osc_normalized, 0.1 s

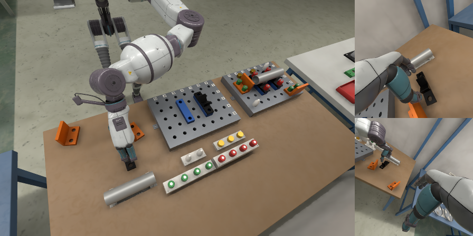R 543 -405 315, 0 0 -100, 100 0 0, 119, tips 21 -14 152, 30 130 154, 6 130 155. L 904 -87 87, -1 0 -100, -100 -6 1, 69, tips 21 -13 153, 33 -103 155, 9 -102 155. Base. Camera 1169 -41 674, -45 27 -85, 38 92 9

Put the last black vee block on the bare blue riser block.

[0.000, 0.000, 0.000, 0.000, 0.000, 0.000, -1.00, 0.000, 0.000, 0.000, 0.000, 0.000, 0.000, 0.000, 0.000, 0.000, 0.006, -0.019, -0.043, 0.000, 0.000, 0.000, -0.16, 0.000, 0.000, 0.000, 0.000, 0.000, 0.000, 0.000, 0.000, 0.000, 0.000, 0.000, 0.000]
